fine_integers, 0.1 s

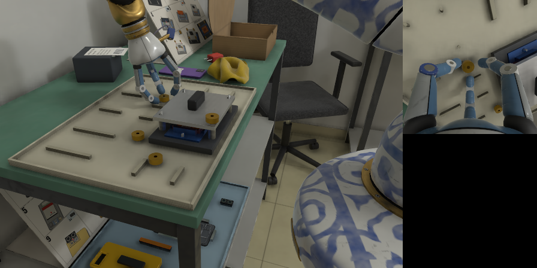R 487 -378 890, -31 -4 -95, -39 92 9, 38, tips 0 -27 146, 23 13 146, -24 14 147. Base. Camera 326 355 1208, 8 -86 -51, -100 -9 -1
48706,-37824,89022,5837,-27687,-352,3818,0,-2704,14644,2283,1290,14628,-2400,1446,14721,0,0,0

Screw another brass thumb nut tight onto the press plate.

48710,-37834,89203,5835,-27685,-355,3814,0,-2714,14646,2309,1318,14640,-2440,1404,14696,17,5,1
